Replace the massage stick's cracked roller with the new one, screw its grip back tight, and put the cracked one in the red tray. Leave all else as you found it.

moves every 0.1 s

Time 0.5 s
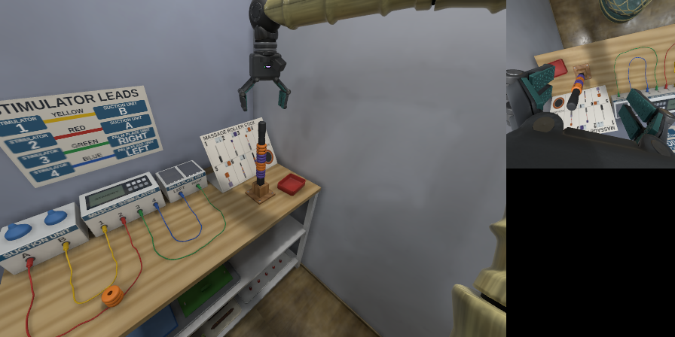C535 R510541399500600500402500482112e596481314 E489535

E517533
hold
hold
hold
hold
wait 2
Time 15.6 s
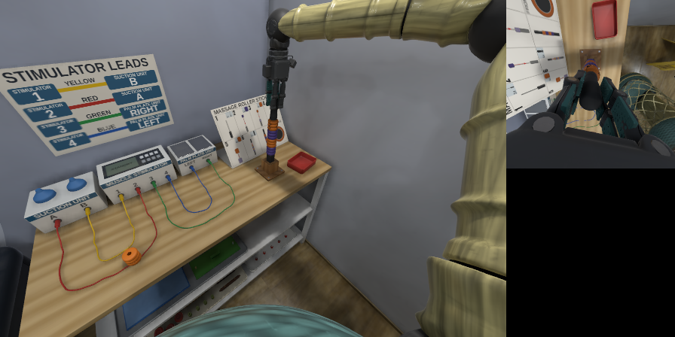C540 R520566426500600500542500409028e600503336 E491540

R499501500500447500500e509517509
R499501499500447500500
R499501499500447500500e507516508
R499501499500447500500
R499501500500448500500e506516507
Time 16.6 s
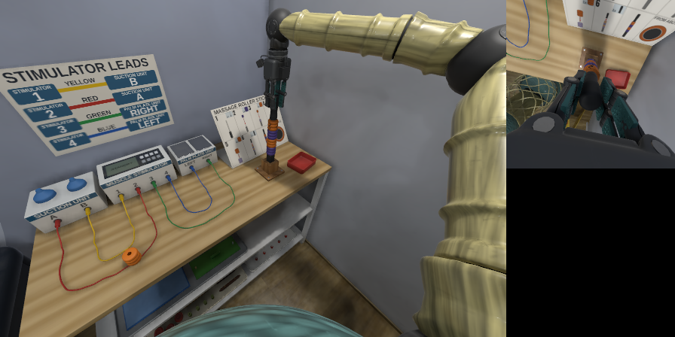C540 R520566426500600500581500559028e606518343 E491540

R499501500500498500500
hold
R499501500500500500511
R499501500500501500500
hold
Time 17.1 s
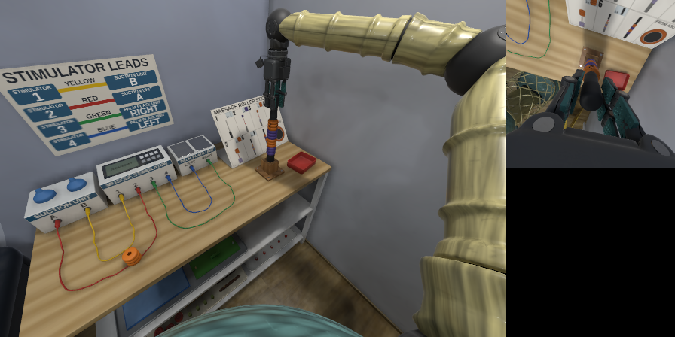C540 R520566426500600500580500559040e606518343 E491540

R499500499500509500500
R499499499500520500500
R500499500501532500500
R500499500501543500500e498490495
R499500499500549500500
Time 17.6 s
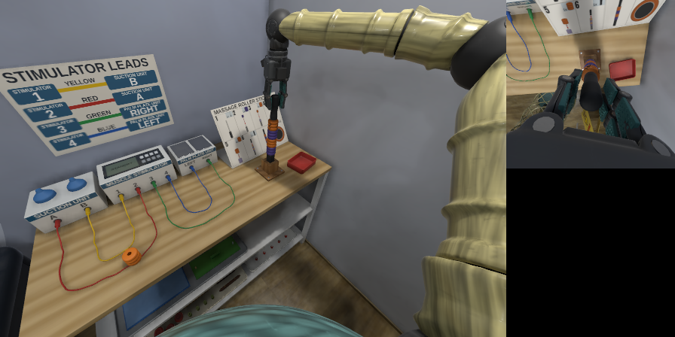C540 R520566426500600500599500516040e605514342 E491540

R499500500500552501500
R499499499500553500500e494486493
R500498499500553500500
R500499500500553500500
R500500500500553500500e492484493
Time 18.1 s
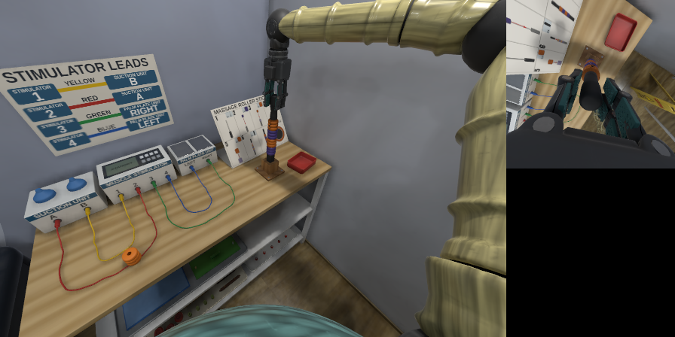C540 R520566426500600500566500425040e601505337 E491540

R499500499500553500500
R499499500500553500500e490484492
R499499500500553500500
R499499500500553500500e487482490
R500499499500553500500
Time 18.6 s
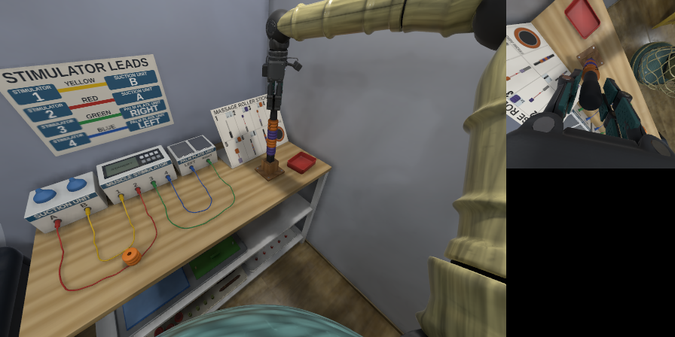C540 R520566426500600500470500405040e595496333 E491540

R500499499500554500500e485482490
R500499500500555500500
R500500500500555500500e480481489
R499499500500555500500
R499499499500556500500e476481489
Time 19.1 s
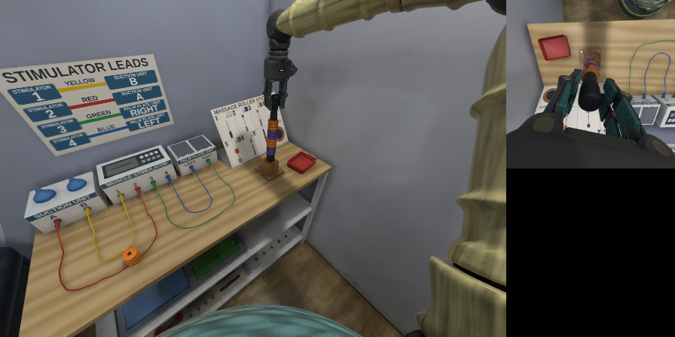C540 R520566426499600500402499479040e584486327 E491540

R500499500500556499500
R500499500500555500500e472483488
R499499499500555500500
R500499499500556500500e469484488
R500499500500556500500
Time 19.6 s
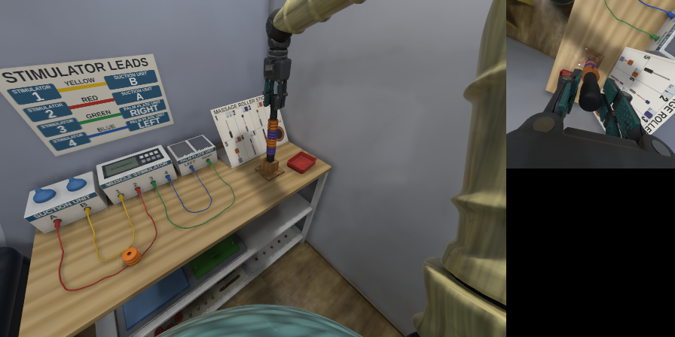C540 R520566426500600500436500577040e568476321 E491540

R499500500500555500500e465488489
R499500500500555500500
R500499500500555500500e462491490
R500498499500555499500
R500499499500556499500e460496491
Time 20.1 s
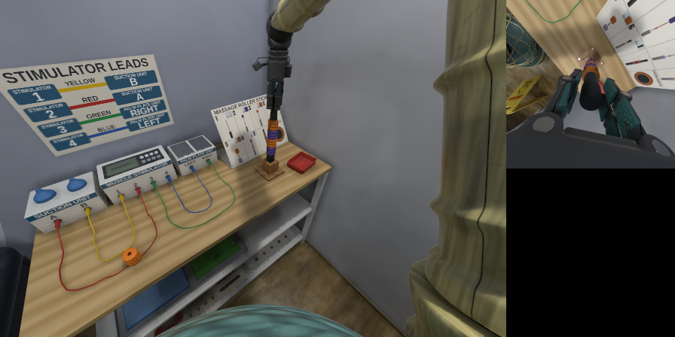C540 R520566426500600500536500593040e547471315 E491540

R499500500500554500500
R500500500501544500500
R500500500501533500482
R499500500500517500500
R500500500
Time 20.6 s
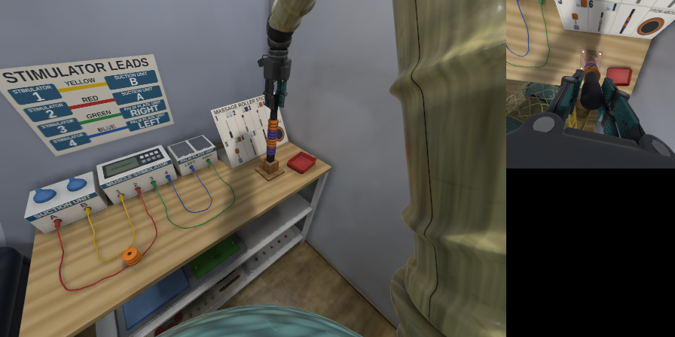C540 R520566426500600500589500545029e532471313 E491540

R501501500500489499500e510499502
R500501499500476499500
R500501500500462500500
R500501500500450500490e538501507
R500501500500445500500
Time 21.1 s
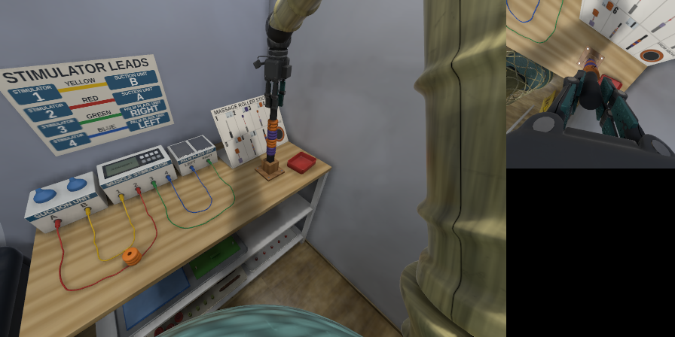C540 R520566426500600500552500585028e544470314 E491540

R500501500500444500500e542506510
R499501500500443500500
R500501500500443500500
R500501500500444500500e540512513
R500501500500444500500
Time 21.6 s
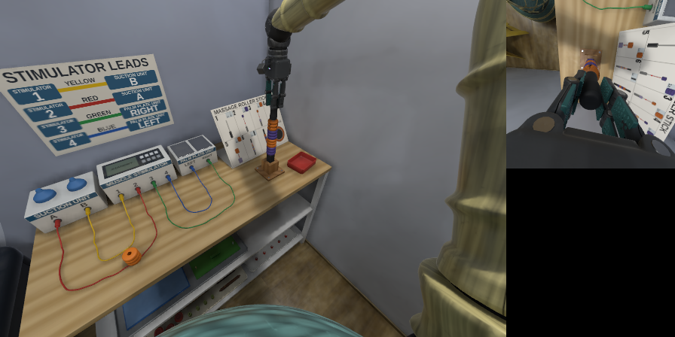C540 R520566426501600500450500587028e565475320 E491540

R500501500499444501500
R499501500499444500500e534518514
R499501500500443500500
R500502500499443500500
R500502500499444500500e527521513
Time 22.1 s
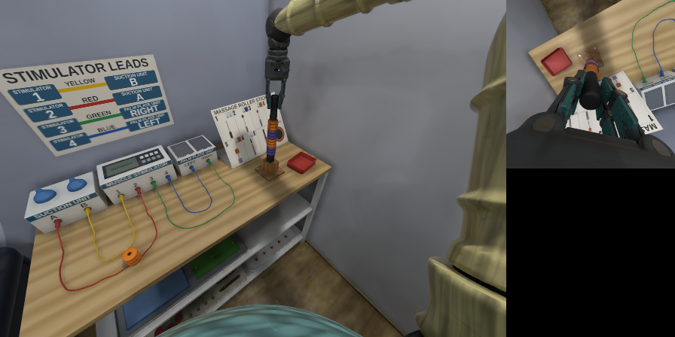C540 R520566426501600500400501497028e582484326 E491540

R499502500500444500500
R500502500499444500500e524522512
R500502499499444500500
R500502500500445500500
R499502500500446500500e517521511
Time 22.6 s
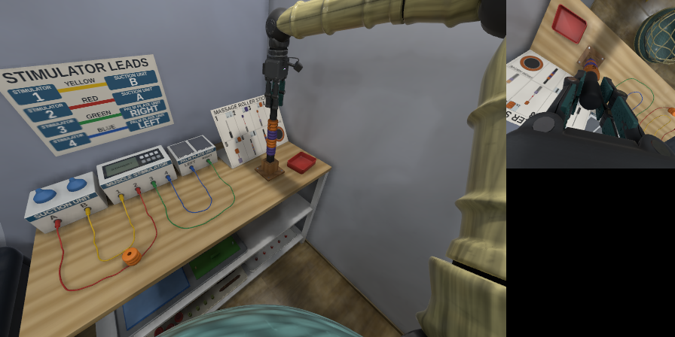C540 R520566426500600500454500411028e593494332 E491540

R499502500500446500500
R500502500500446500500
R500502500500446500500e513519510
R499502500500446500500
R499502500500447500500e510519509
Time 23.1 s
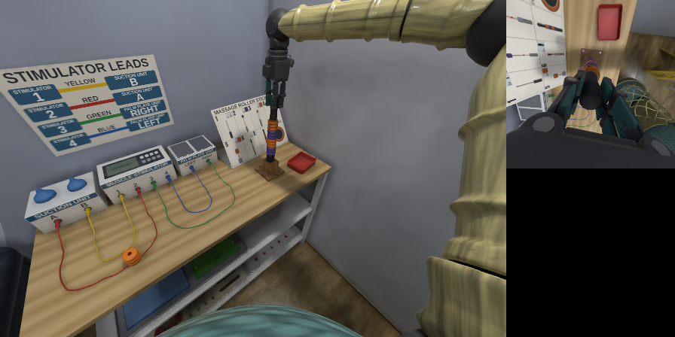C540 R520566426500600500552500415028e600504337 E491540

R500502500500447500500
R500502500500446500500
R499502500500446500500e508517508
R499502500500447500500
R500502500500448500500e507516507
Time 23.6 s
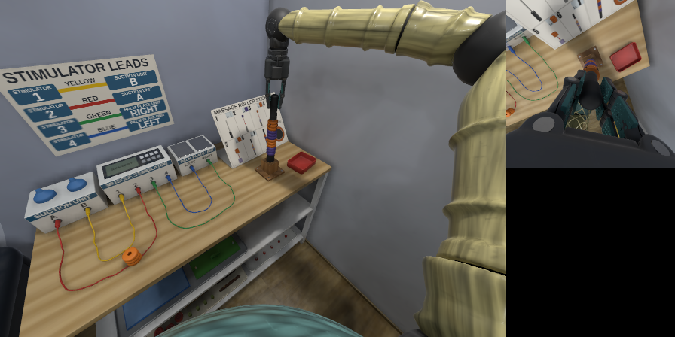C540 R520565426500600500600500500028e604513341 E491540

R499502500500452500500
R499502500500461500500
R499502500500472500500
R500502500500485500500e503507502
R500502500
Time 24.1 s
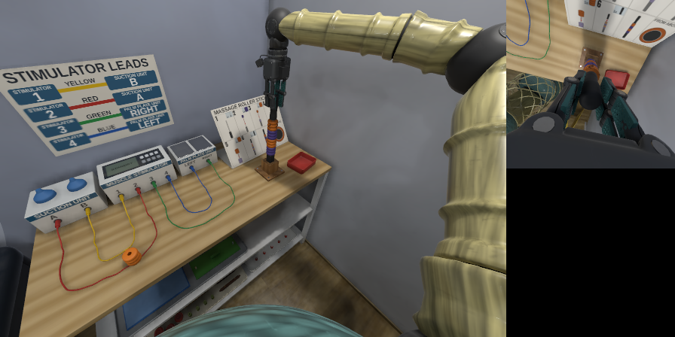C540 R520565426501600500581500559028e606518343 E491540

hold
hold
R499500500
hold
hold
hold
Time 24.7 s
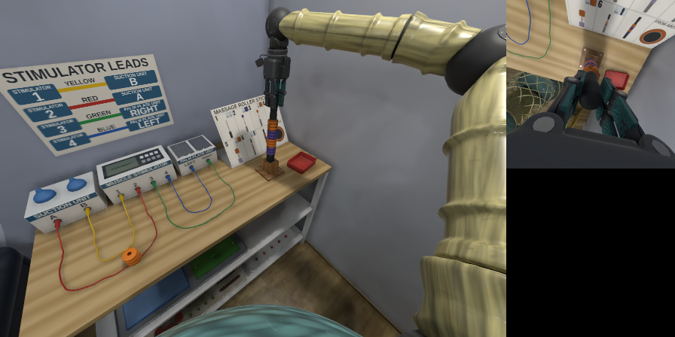C540 R520565426501600500581500559028e606518343 E491540

R500501499500500500512
R500502500500503500500
R499501500500513501500
R499500499500524501500
R500499499501537500500e498491496
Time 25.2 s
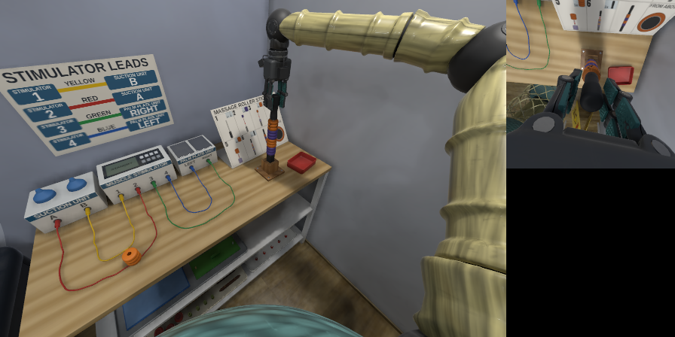C540 R520566426500600500594500535040e606516342 E491540

R499499500500547500500
R499500500500550500500
R499499500500551500500e494487494
R500499499500552500500
R500499500500552500500e494485493
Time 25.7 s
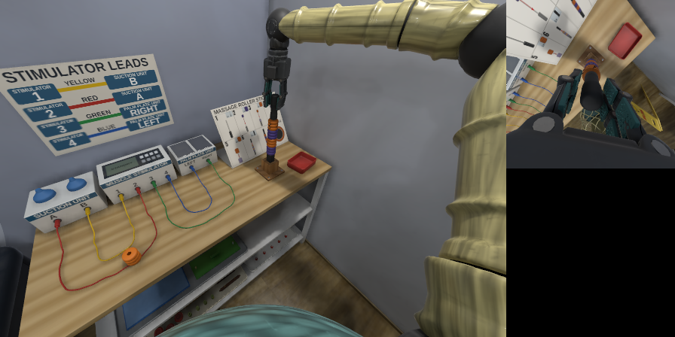C540 R520566426500600500582500442040e603509339 E491540

R500499500500553500500
R499499499500554500500e491484492
R499500499500553500500
R500499500500553500500e489483492
R500499500500553500500
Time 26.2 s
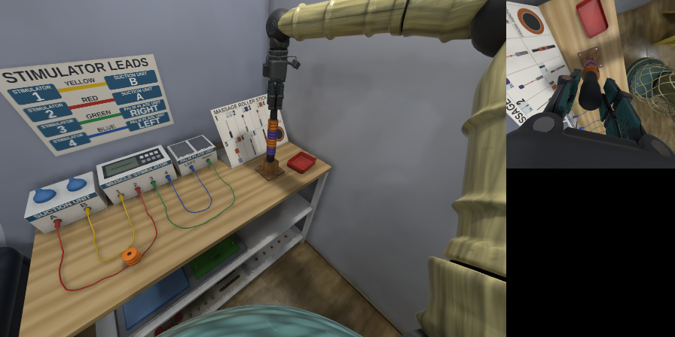C540 R520566426500600500492500400040e598500335 E491540

R499499500500554500500e487482491
R499499499500554500500
R500500500500554500500e484482490
R500499500500555500500
R500499499500556500500e480481489
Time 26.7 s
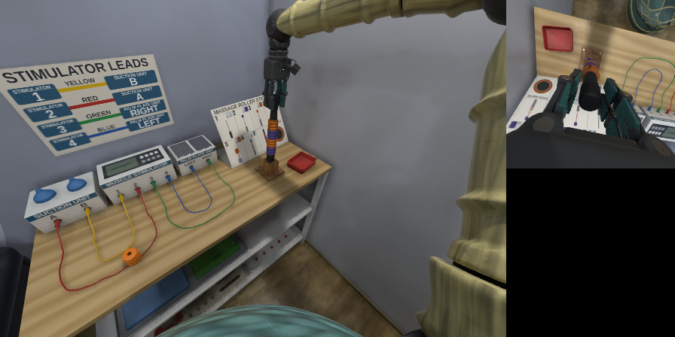C540 R520566426500600500410500457040e589490329 E491540

R499499499500556500500
R499499500500556500500e475481489
R500499500500556500500
R500499500500556500500e472483488
R500500499500556500500
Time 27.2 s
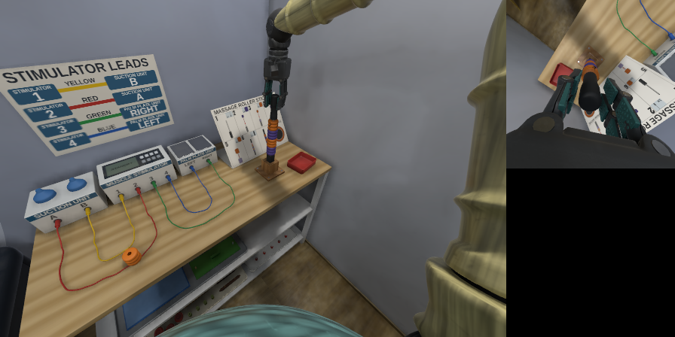C540 R520566426500600500420500560040e575479323 E491540

R499499500500556500500e467485488
R499499500500556500500
R500499500500555500500e464488489
R500500499500556500500
R500500500500556500500e461492490
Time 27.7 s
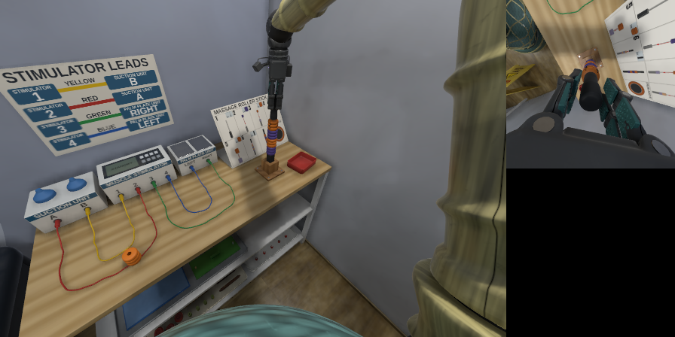C540 R520566426499600500516500599040e555472317 E491540

R499499500500552499500
R499499499500542499500e470496493
R500500499500528500481
R501500500500513500500
R501500500500499500500
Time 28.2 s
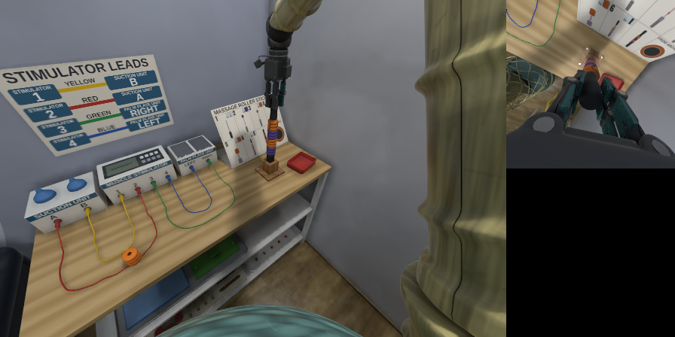C540 R520566426500600500566500575029e541470314 E491540

R499500500500485500500
R499500500500472500500
R500500500500458500500e532504507
R500500500500448500490
R500500500500444500500
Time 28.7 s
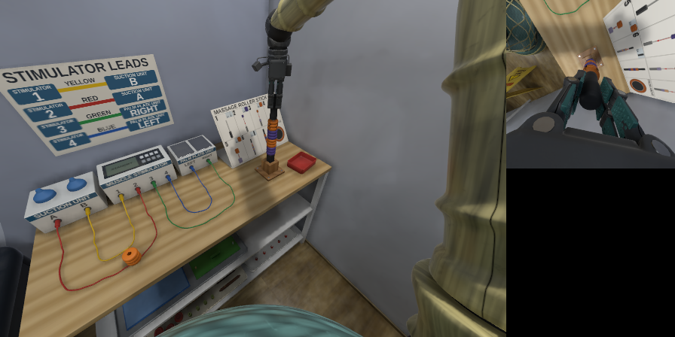C540 R520566426501600500498500600028e553472317 E491540

R499501500500444500500e541510511
R499501500500444500500
R500501500500444501500
R500501500500444501500e536517512
R499501500500444500500
